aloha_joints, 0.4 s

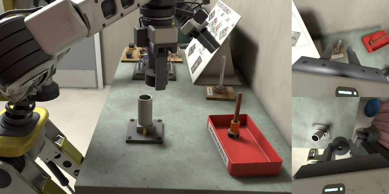R joints -40 124 69 100 -59 107 -149, 382 -280 223, 0 0 -100, 23 -97 0, 49. L joints 137 29 -138 94 -71 24 26, 600 109 175, 66 -38 -65, -50 -87 -1, 44. Torso joints 330. Base. Camera 350 -852 466, 2 89 -45, 100 -2 0
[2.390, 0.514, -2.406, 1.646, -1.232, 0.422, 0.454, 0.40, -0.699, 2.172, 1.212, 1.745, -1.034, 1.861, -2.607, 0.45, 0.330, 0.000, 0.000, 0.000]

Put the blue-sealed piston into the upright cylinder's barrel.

[2.172, 0.505, -2.282, 1.553, -1.477, 0.424, 0.582, 0.31, -0.698, 2.174, 1.213, 1.742, -1.033, 1.864, -2.608, 0.36, 0.329, 0.000, 0.000, 0.000]
